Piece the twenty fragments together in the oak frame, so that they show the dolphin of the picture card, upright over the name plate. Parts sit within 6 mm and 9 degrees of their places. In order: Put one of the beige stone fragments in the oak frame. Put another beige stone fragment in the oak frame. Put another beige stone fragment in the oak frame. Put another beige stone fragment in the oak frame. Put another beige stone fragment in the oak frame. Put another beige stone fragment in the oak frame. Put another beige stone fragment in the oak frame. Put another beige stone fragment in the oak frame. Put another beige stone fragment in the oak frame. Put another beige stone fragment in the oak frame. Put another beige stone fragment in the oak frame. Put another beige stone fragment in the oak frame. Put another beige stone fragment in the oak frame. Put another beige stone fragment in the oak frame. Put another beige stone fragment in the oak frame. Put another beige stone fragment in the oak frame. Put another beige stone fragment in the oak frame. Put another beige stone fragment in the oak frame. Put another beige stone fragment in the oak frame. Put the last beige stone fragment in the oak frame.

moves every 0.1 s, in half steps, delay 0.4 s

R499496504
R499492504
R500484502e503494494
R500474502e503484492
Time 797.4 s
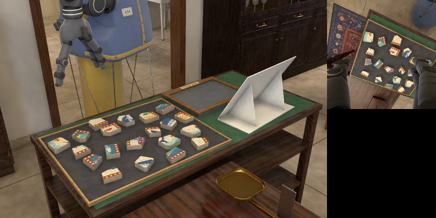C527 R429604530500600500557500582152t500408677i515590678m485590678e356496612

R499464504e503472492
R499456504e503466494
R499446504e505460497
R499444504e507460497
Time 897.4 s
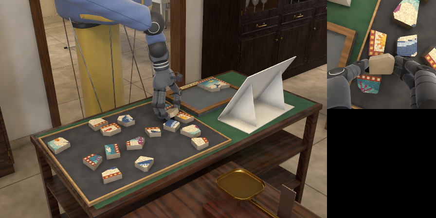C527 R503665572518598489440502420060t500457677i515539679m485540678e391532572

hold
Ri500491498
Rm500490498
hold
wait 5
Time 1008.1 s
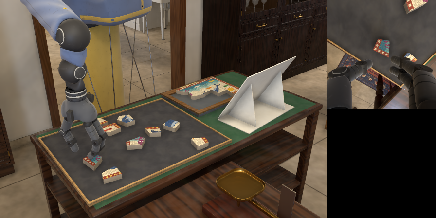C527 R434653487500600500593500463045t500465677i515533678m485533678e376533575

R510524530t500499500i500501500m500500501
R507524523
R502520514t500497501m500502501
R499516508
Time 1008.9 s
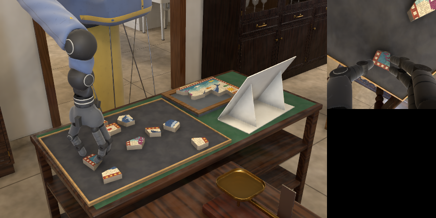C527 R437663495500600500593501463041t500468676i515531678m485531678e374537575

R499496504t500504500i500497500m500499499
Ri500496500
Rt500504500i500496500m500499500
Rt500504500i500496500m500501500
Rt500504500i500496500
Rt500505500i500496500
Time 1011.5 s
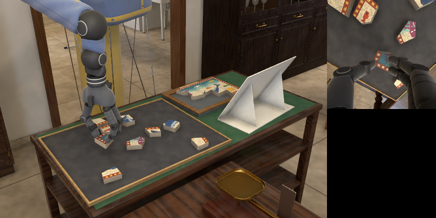C527 R448652514500600499592500462032t500474677i515527679m485530677e366533577

R559496606502504498500
R557498606
R557498606502502500500e536502491
R557498606502502500500e542500490
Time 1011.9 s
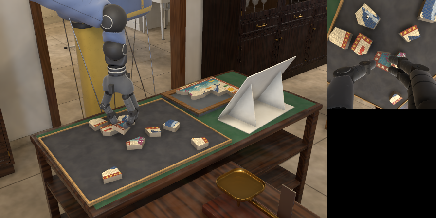C527 R461652536500600499591500460031t500474677i515527679m485530677e367533577

R559494606502504498500e544502491
R557496606e550502489
R557496604502502500500e558504491
R557496604502502500500e562506491
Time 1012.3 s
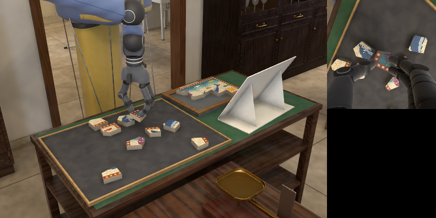C527 R474652558500600499590500457031t500474677i515527679m485530677e374533575

R557496604502504500500
R557498606
R557500606500502500500
R557502606500502498500e589480497
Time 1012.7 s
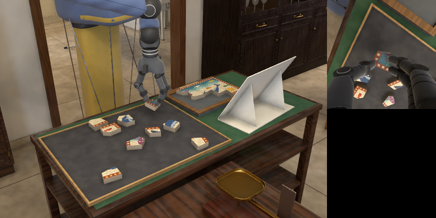C527 R488652580500600500589500455031t500474677i515527679m485530677e386534573

R550506595502504498500
R544506582
R532512566
R525510546500500500500
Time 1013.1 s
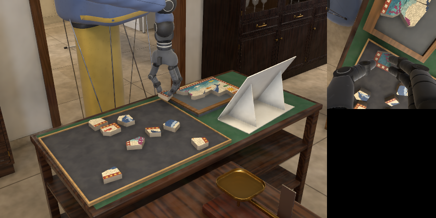C527 R501653602500600499588500453031t500474677i515527679m485530677e405533571

R516508531500502500500
R509504522e516504502
Re504498501
hold
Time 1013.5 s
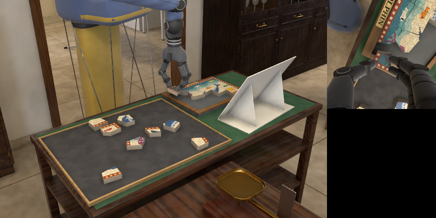C527 R509655616500600500588500452031t500474677i515527679m485530677e419534572

hold
hold
hold
hold
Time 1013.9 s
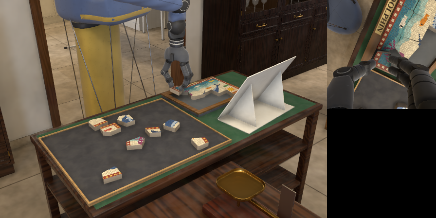C527 R510656619500600500587500451031t500474677i515527679m485530677e421534572

R499498504
R499502504
R499506504
R499508504
R500508502
R500508502
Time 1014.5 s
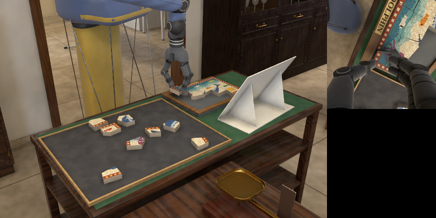C527 R510656619500600500587500451031t500474677i515527679m485530677e421535572

R497506504
R497506504
R499506504
R499504506
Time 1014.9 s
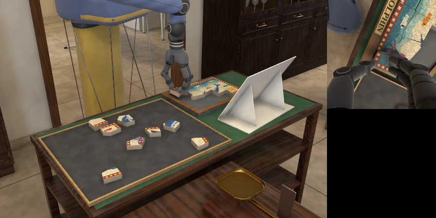C527 R510659618500600500587500451031t500474677i515527679m485530677e422536572

R497500508
R497498508
R497498506
hold
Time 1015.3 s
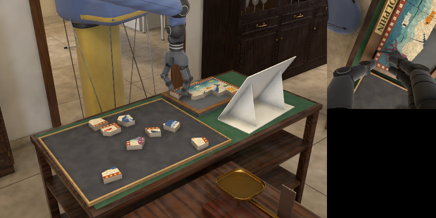C527 R510661619500600500587500451031t500474677i515527679m485530677e422537572

R499498504t500510496i500491497
Rt500504498i500496498m500497499
Rt500496499i500502499m500500501
Rt500493501i500504500m500502501
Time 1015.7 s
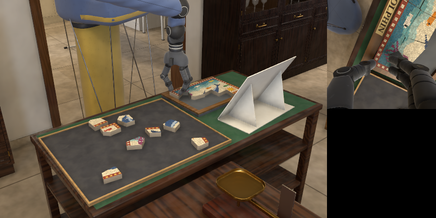C527 R510661620500600500587500451031t500474677i515527679m485530677e422538572

Rt500493501
Rt500496501
Ri500501500
hold
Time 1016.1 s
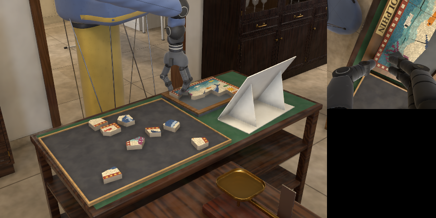C527 R510662620500600500587500451035t500471676i515528678m485530678e422538572

hold
R498486502t500499500i500501500m500501500
R498476500
R498470490
R498468475i500501500
R495472455e470480495
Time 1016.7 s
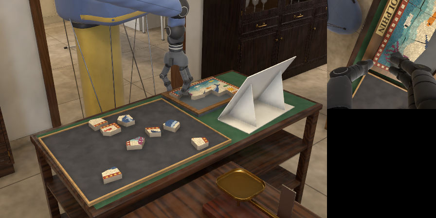C527 R510661620500600500587500451041t500467677i515531678m485531678e421537572

R494480436
R491488416
R489494397500502500500
R488498391e456496499
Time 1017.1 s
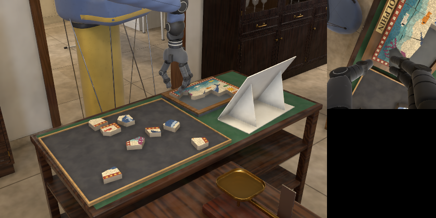C527 R509655615500600500587500452043t500467677i515532678m485532678e417533572

R488498393e466492497
R488496391498502500500e470498499
R488498391e476504500
R489496389e484498500
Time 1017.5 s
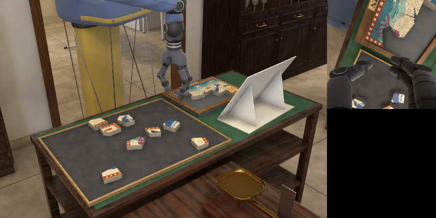C527 R507654595500600501587500451043t500467677i515532678m485532678e407532571

R488494393e490498498
R489494403e496498499
R491492416498502500500
R494492436
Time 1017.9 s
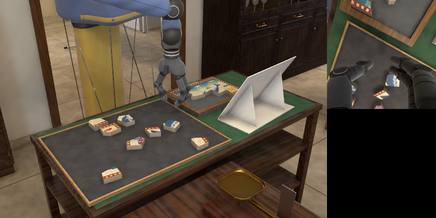C527 R504654571500600501587501450043t500467677i515532678m485532678e402531571

R497492455
R498494471
R498494484
hold
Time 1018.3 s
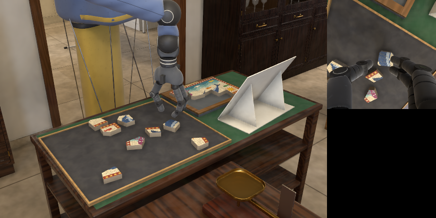C527 R501653550500600502586501449043t500467677i515532678m485532678e401530571

hold
hold
R503504509t500503499i500498499m500498499
R507514517498502500500t500506499i500496499m500495499
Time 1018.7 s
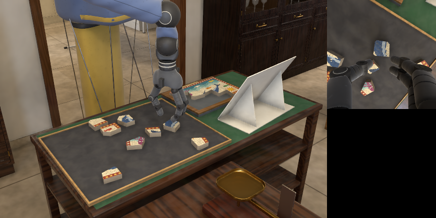C527 R500653544500600501586500449043t500467677i515532678m485532678e402531571

R514520526t500502500i500498500m500498500
R516520531t500504499i500496499m500496499
R512524528t500498500i500501500m500501500
R509524522500502500500
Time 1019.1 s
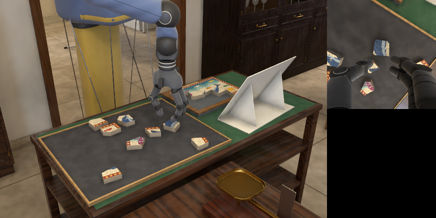C527 R501654545500600501586500449041t500468676i515531678m485531678e402531571

R504520513t500497501i500502501
R501516506e512508500
R500510502e510506500
R500504502e506502501
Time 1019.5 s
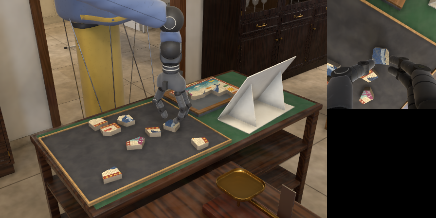C527 R504660550500600500586500448035t500470676i515529677m485528677e405534571

Re504502501
R499498504
hold
Rt500504500i500496500m500497501
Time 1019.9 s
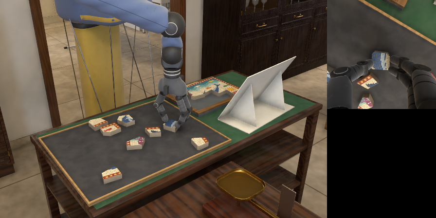C527 R504663551500600500585500448039t500468677i515531678m485529678e407535571

Rt500505500i500495500m500496501
Rt500505500i500495500
Rt500506500i500495500m500494500
Rt500505500i500495500m500493499
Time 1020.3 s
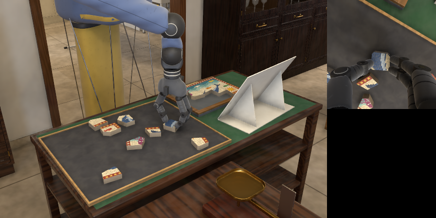C527 R504664551500600500585500448038t500469677i515530678m485529678e407535571

Rt500501500i500495500m500493499
Ri500499500m500493499
Rt500504499i500498499m500497499
Rt500509497i500495498m500494498
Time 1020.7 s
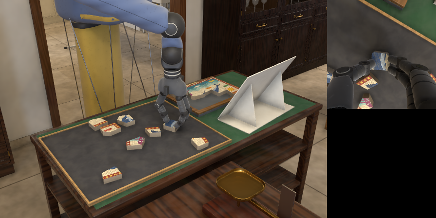C527 R504663551500600500585500448029t500473677i515524678m485526679e407534571

Rt500514496i500492497m500491497
Rt500515495i500490497m500489497
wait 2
R499484504
R499468504500498500500
R503454509500492500500
R508450515500484500500
R516456527500472500500
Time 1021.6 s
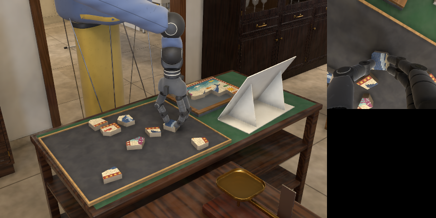C527 R504662551500600500585500448029t500473677i515523678m485526679e406534571

R521470536500460502500
R530484545500448502500e534488501
R534492554500440500500e540488502
R536494558502436500500e538490502
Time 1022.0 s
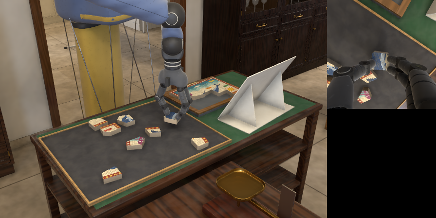C527 R506653554501600500591499459029t500473677i515523679m485526679e405531571

R536496558502434500500
R532500557500434500500
R536492556500436500500
R534496558500436500500
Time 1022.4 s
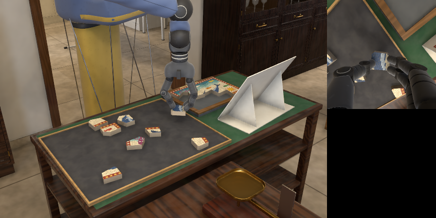C527 R514651564500600500600500501029t500473677i515523679m485526679e413527571

R536496558500436500500e547490507
R536496556500434500500e547484507
R538496558500434500500
R536496558502436500500
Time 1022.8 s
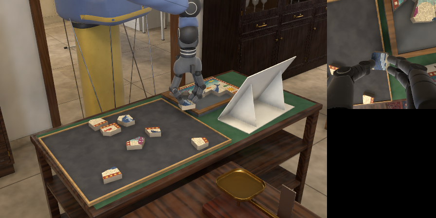C527 R522652576500600500587500549029t500473677i515523679m485526679e421526572

R534498558502436500500
R534496556500434498500e549490513
R534496556500434498500
R536494558500436500500
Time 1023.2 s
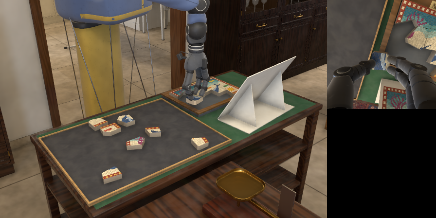C527 R530652588500600500553500585029t500473677i515523679m485526679e432523574

R536494558500436500500
R536498558500434500500e554488518
R534502556500436500500e556490521
R533506552500442500500e552494520
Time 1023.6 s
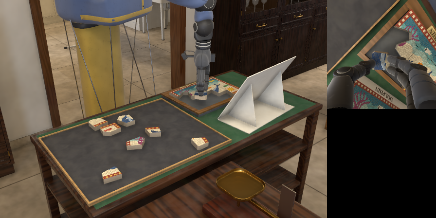C527 R538652599500600500506500600029t500473677i515523679m485526679e443521576

R526510544500450500500
R521510536500462498500
R514510526500472498500
R507508517500482500500
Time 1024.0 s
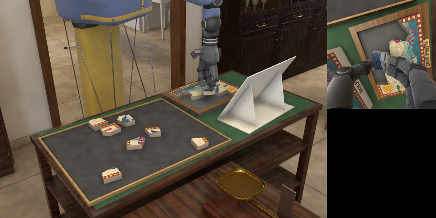C527 R546653611499600500459500591029t500473677i515523679m485526679e455518581

R504504513500488500500
hold
hold
R500496502
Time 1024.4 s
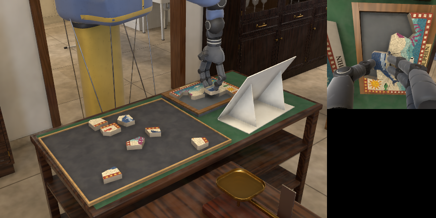C527 R550656616500600500439500579029t500473677i515523679m485526679e461518583

R500496502500500500500
hold
R502500502
R502504502
R500506502
R500506502
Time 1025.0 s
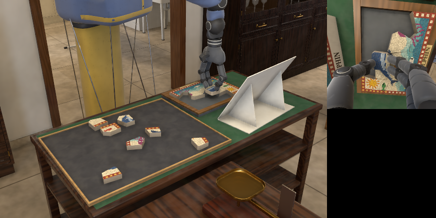C527 R550656617500600500437500578029t500473677i515523679m485526679e461519583

R499508504
R499508504
R500508502
R498508502
